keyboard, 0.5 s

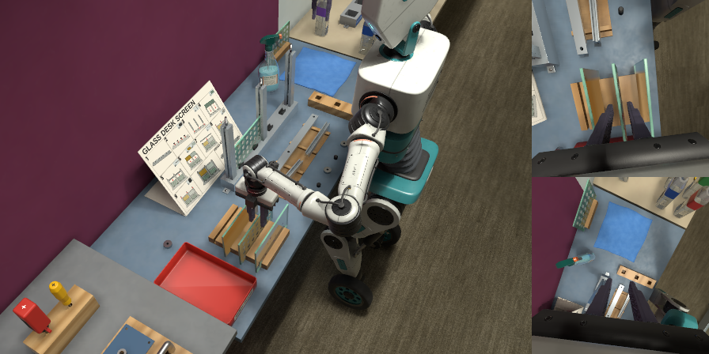R 202 990 1623, 0 100 0, 97 0 -25, 39. L -36 1270 873, 0 100 0, 87 0 -49, 32. Base. Camera 2108, -1 77 64, 100 1 0

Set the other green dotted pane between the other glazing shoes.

L> x32
